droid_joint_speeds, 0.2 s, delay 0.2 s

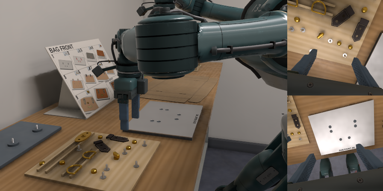R joints 102 25 -81 105 -76 100 -98, 393 -52 256, 1 0 -100, 0 -100 0, 92. L joints 87 48 -92 111 86 -87 64, 425 191 103, 0 1 -100, 2 -100 -1, 80. Torso joints 367. Base. Camera 186 831 371, 29 -92 -28, -95 -30 -1

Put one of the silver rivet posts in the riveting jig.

[-0.19, 0.71, 0.00, 0.54, -0.13, -0.04, -0.20, 0.16, -0.14, -0.18, -0.07, -0.01, -0.17, 0.09, 0.16, 0.80, 0.000, 0.000, 0.000, 0.00]
